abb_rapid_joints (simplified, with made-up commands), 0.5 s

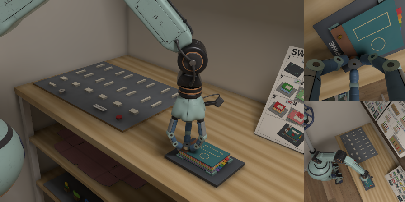R joints 44 42 91 8 41 96, 376 -393 56, 0 -1 -100, -83 -56 1, 24, tips 0 -20 146, 18 10 146, -17 9 146. Torso joints 272. Base. Camera -264 -878 580, 64 62 -44, 70 -71 2
MoveAbsJ [44.2,42.0,90.7,7.8,41.3,96.2], v10, fine, tool0;
g_MoveTo 24.4;
Set_thumb [0.0,-20.4,146.0];
Set_index [17.7,10.2,146.3];
Set_middle [-17.3,9.4,145.7];
Set_torso [272.1];
Set_base [0.0,0.0,0.0];

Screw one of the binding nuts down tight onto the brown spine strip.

MoveAbsJ [44.3,42.1,90.5,7.9,41.5,29.0], v10, fine, tool0;
g_MoveTo 26.7;
Set_thumb [0.0,-21.3,146.0];
Set_index [18.7,11.2,146.3];
Set_middle [-18.3,10.4,145.7];
